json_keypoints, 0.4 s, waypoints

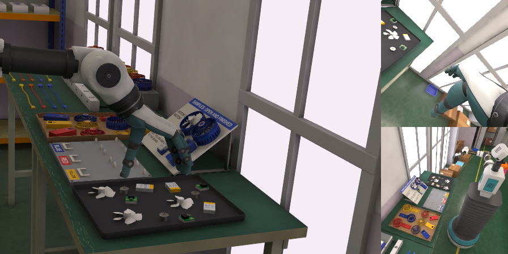R 450 -609 253, 3 -8 -100, 100 6 3, 96, tips 15 -12 123, 21 106 124, 4 106 125, -13 107 122, -28 104 102. Base. Camera 103 -1580 645, 38 88 -28, 93 -37 9
{"arm": {"points": [446.3, -598.9, 372.2, 392.2, -612.1, 251.1, 508.0, -605.6, 254.2], "thumb": [14.9, -12.1, 123.1], "index": [21.1, 105.6, 124.2], "middle": [3.9, 106.3, 125.3], "ring": [-12.5, 106.7, 121.6], "little": [-28.2, 104.4, 102.2]}, "base": [0.0, 0.0, 0.000]}

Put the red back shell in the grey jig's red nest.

{"arm": {"points": [457.8, -572.4, 319.4, 402.7, -588.4, 199.1, 516.6, -566.5, 199.9], "thumb": [14.9, -12.0, 123.1]}}
